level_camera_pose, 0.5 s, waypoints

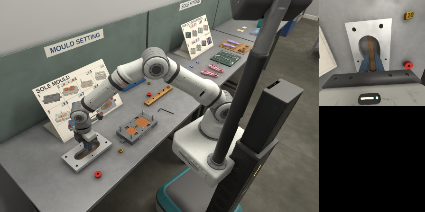R -290 837 668, 0 100 0, 79 0 -61, 18. Base. Camera 885, 4 64 77, 100 -6 0
R427709417500600500579500439018 B500500500

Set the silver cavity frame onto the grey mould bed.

R428714417500600500579500439058
